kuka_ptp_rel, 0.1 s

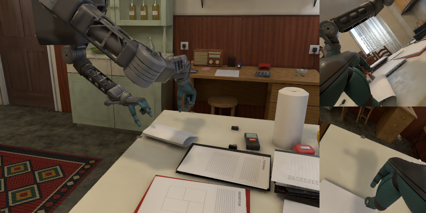R joints 51 19 -83 92 41 -63 27, 442 55 122, -14 -17 -97, 64 73 -22, 14, tips 15 26 124, 15 67 126, 6 44 74, -10 40 66. L joints -37 26 -30 110 -20 12 19, 268 33 82, 48 -45 -75, -56 51 -66, 58, tips 16 3 124, 15 -96 125, 6 -44 74, -10 -40 66. Torso joints 472. Base. Camera 323 -1153 539, 1 95 -32, 100 -1 -1

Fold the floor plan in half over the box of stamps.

R: PTP_REL {A1 -0.95, A2 -0.14, A3 -0.54, A4 0.20, A5 -1.32, A6 0.10, A7 1.04}
R: GRIP(7.2)
R: SET_thumb({thumb_x -0.4, thumb_y -1.0, thumb_z 0.5})
R: SET_middle({middle_x 0.0, middle_y -0.5, middle_z 1.3})
L: PTP_REL {A1 0.50, A2 -0.47, A3 0.74, A4 -2.91, A5 0.55, A6 5.34, A7 -0.52}
